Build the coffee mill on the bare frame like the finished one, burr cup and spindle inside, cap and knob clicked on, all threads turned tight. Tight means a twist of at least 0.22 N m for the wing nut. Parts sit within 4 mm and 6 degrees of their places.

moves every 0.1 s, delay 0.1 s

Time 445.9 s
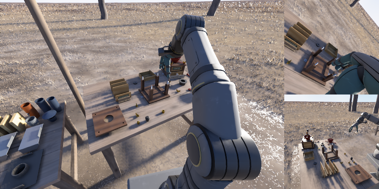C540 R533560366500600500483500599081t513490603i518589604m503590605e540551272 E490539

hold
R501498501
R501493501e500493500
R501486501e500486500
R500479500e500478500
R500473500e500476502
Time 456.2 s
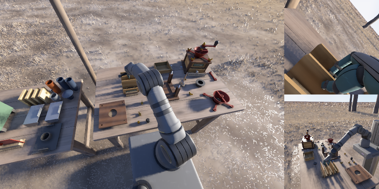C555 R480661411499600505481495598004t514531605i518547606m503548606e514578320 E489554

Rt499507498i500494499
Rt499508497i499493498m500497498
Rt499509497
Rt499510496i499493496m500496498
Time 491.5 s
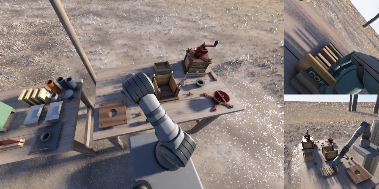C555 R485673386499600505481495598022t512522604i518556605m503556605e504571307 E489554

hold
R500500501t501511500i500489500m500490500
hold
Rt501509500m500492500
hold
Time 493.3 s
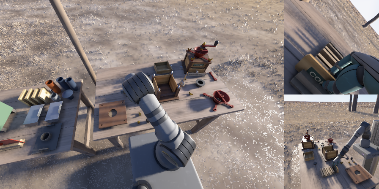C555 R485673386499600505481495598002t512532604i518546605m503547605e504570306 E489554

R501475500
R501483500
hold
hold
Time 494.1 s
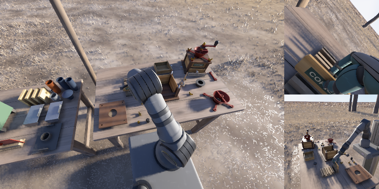C555 R486660386499600505481495598002t512532604i518546605m503547605e511562302 E489554

R536453494
R547457492
R553463491500501500500
R556469490
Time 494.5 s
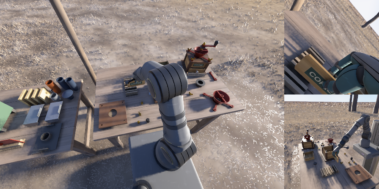C555 R498646384499600506481494598002t512532604i518546605m503547605e523554298 E489554

R558473489
R560476489
R562479489499501500500
R563482489
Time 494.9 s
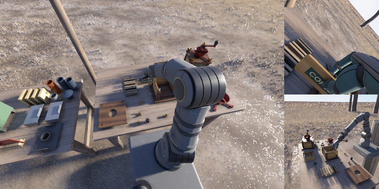C555 R521636379498600506483494598002t512532604i518546605m503547605e540548287 E489554

R564485489
R565488489
R564492489
R558497490
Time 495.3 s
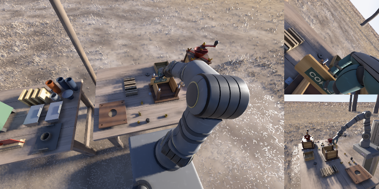C555 R540632376498600505483495598002t512532604i518546605m503547605e543546281 E489554

R548505492
R531515495
R516524498500501500500
R505529499
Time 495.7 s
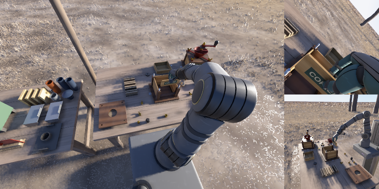C555 R555634373498600505483495598002t512532604i518546605m503547605e546546281 E489554

R501528500
R500520500
hold
hold
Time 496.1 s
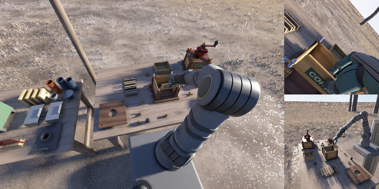C555 R556643372498600505484494599002t512532604i518546605m503547605e552548285 E489554

R500500500
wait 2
R500501500
R500502500
R500505500
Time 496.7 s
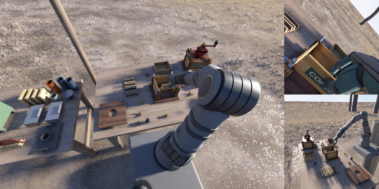C555 R556643372498600505484494599002t512532604i518546605m503547605e552548285 E489554

R500507500
R500506500
hold
hold
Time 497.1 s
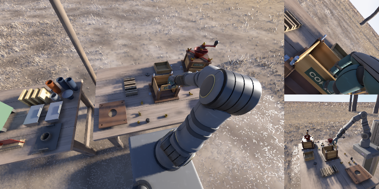C555 R556645372498600505484494599002t512532604i518546605m503547605e553549286 E489554

hold
R500512501
R500523501e529511509
R500532501
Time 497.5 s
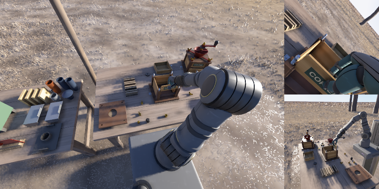C555 R556649372498600505484495599002t512532604i518546605m503547605e557550288 E489554

R500531500
R499525500
R500517501
R500509501
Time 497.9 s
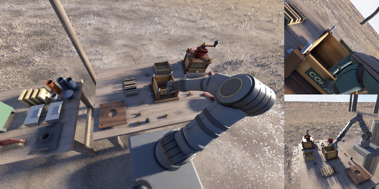C555 R556659372498600505484495599002t512532604i518546605m503547605e573559289 E489554

hold
hold
hold
Rt499501500i500499500m501500500
Rt499500500i500499500m501500500
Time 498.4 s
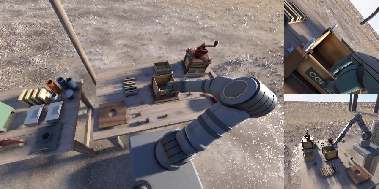C555 R556659372498600505484494599002t512532604i518546605m503547605e575560289 E489554

Rt500499500i500501500m500501500
R500498500
R500487500t501499500i500502500m499502500
R499473501t500498500i500503500m499503500
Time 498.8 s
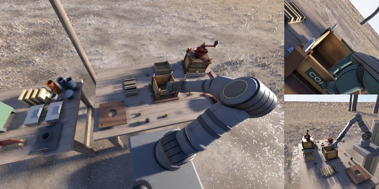C555 R556658372498600505484495599006t512530605i518548605m503549605e573558289 E489554

R494457506t500494500i500506500m500506500
R486447513500499500500t500489500i500511500m500511500
R475446519t501485500i500515500m501515500
R465453523499500499500t501482500i500517500m501517500
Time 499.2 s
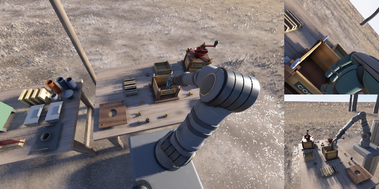C555 R553645375498600505483494598021t512523605i518556605m503557605e555550288 E489554

R455464525t501481500i500518500m501518500
R446474526499500500500t500481500i500518500m500518500
R440485522499500500500t500483500i500516500m500516500
R437493518
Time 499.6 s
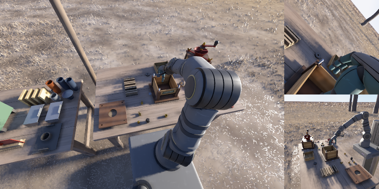C555 R537632383499600504483496598065t513501605i518578606m503579606e544548287 E489554

R435500512
R434505507m500501500
R434510502499499500500
R435513497
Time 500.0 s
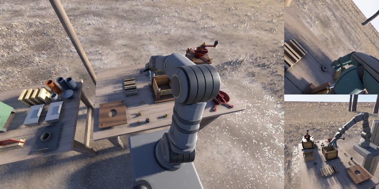C555 R515632388500600503483497598080t513493604i518585606m503586605e537549292 E489554

R436516492
R438519487
R440521482
R442523479499500500500
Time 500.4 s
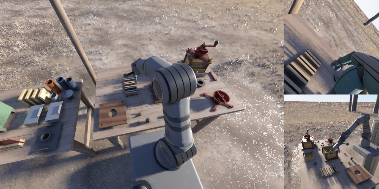C555 R490639384500600502482498598080t513493604i518585606m503586605e523553295 E489554

R445525475
R447526471
R450527467500499500500
R453528464
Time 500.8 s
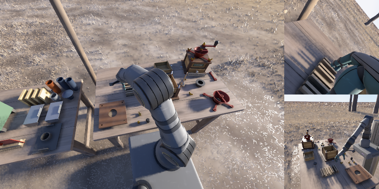C555 R471648374500600501482499598080t513493604i518585606m503586605e510557293 E489554

R457530461499499500500
R461531458
R467533457
R473535459
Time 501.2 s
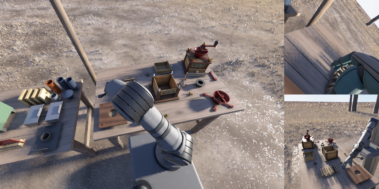C555 R457658362500600501481499598080t513493604i518585606m503586605e501561287 E489554

R482534469499500500500
R491531481
R497520492
hold
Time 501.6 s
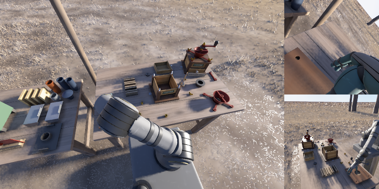C555 R451670352501600500481500598080t513493604i518585606m503586605e490569280 E489554

hold
R501500500
hold
R501501500t500503501m500498500
R502506501i500497500m500497500
R502511502t500503500
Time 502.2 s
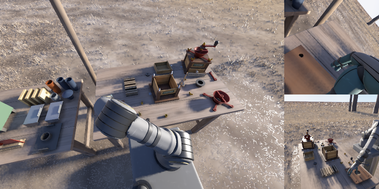C555 R451671351500600500481500598079t513493604i518585606m503585605e490569280 E489554

R502514502500500501500t500501500i500499500m500501500
R501514501t500511501i500496501m500496500
R501509501t500500499i500500499m500499500
Rt500509501i500494501m500497500
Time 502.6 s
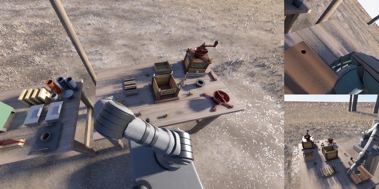C555 R451676352500600500481500598069t513500605i518581606m503582605e487573280 E489554

R501500501t500495499i500502499m500501500
hold
Rt500494499
Rt500501500i500499500m500497500
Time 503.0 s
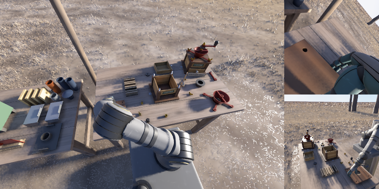C555 R451677352500600500481500598072t513498605i518581605m503582605e487573280 E489554

Rt500505500i500495500m500495500
Rt500505500
Rt500504500i500496500m500495500
Ri500496500m500495500
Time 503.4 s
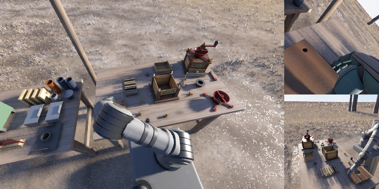C555 R451677352500600500481500598065t513501605i518578605m504578605e487573280 E489554

Rt500499500i500495500m500495500
Rm500500499
Rt501520499i500489500m500494499
Rt503542493i499477498m500488498
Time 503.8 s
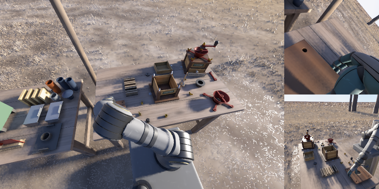C555 R451677352500600500481500598062t513500604i518574605m504575605e487573280 E489554

Rt505556482i499467493m500482497
R501497501
R501489501t505554481i500464491m500479496
R501480501
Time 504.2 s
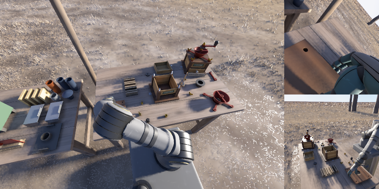C555 R451676352500600500481500598057t513504605i517574605m503574605e487572279 E489554

R501481500
R501488500
hold
hold
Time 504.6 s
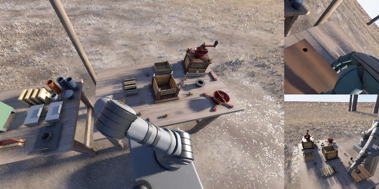C555 R451671352500600500481500598057t513504605i518574606m503574605e489569279 E489554

hold
R506484503
R512470507
R525459514
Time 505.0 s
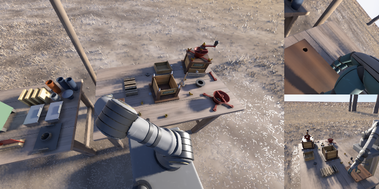C555 R452669352500600500481500598057t513504605i518574606m503574605e490568279 E489554

R536459520
R545463526499500499500
R550468528
R553472529
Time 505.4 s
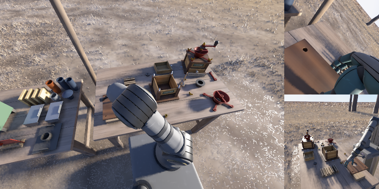C555 R464655359500600500481500598057t513504605i518574606m503574605e502558283 E489554

R554475530
R555477531
R555479532
R556481532
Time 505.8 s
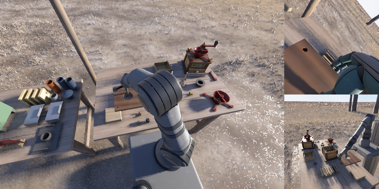C555 R483647370500600500481500598057t513504605i518574606m503574605e516552288 E489554

R557482532
R557483532
R558485532
R558486532499500500500
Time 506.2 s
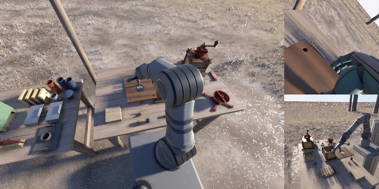C555 R503641380500600500481500598057t513504605i518574606m503574605e528550292 E489554

R559488532
R559490533
R559492533
R559494533
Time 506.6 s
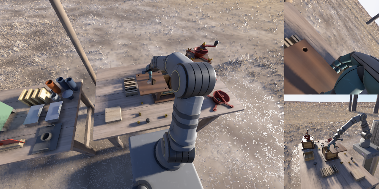C555 R525636393500600499481501598057t513504605i518574606m503574605e541553300 E489554

R558497532
R555503530
R549509527
R535515519
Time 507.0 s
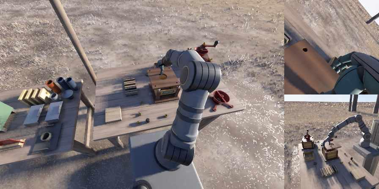C555 R543637403500600499481501598057t513504605i518574606m503574605e548557305 E489554

R520519511500500499500
R508514504
hold
hold
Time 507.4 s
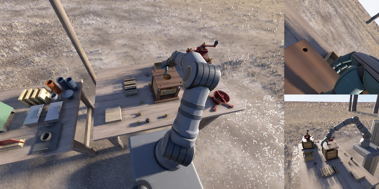C555 R550642407500600499481501598057t513504605i518574606m503574605e553562311 E489554

hold
hold
R499504499
R499508498499501500500
R499511498
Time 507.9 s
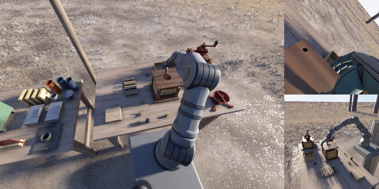C555 R550644406500600499481501598057t513504605i518574606m503574605e553563311 E489554

R500510499
R500507500
hold
hold
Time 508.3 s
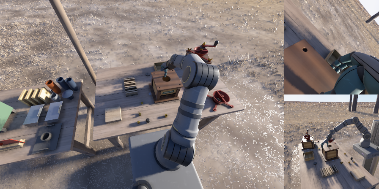C555 R550647406500600499481501598057t513504605i518574606m503574605e553563312 E489554

hold
R501506500
R501513500
R501515500
R500512500
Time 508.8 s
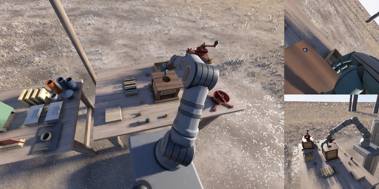C555 R550650406500600499481501598057t513504605i518574606m503574605e554565313 E489554

R500507499
Rm501479496
hold
hold
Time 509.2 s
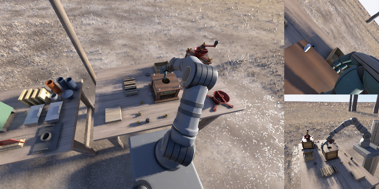C555 R550653406500600499481501598057t513504605i518574606m503574605e554566314 E489554

hold
Rt501529496i498481498m500489499
Rt500501500i499500500m499500500
Rt500499500i500501500m500501500
R501497500t500499500i501501500m500502500
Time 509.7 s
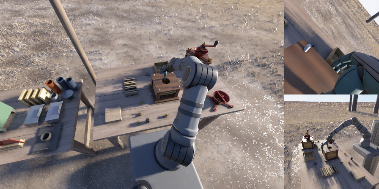C555 R550653406500600499481501598061t513502605i518575605m504576605e554566314 E489554

R500486500t500499500i501502500m500502500
R500473500t500499500i500502500m500502500
R500464500t500493499i500509500m500507500
R500463500t500490499i499511499m500512500
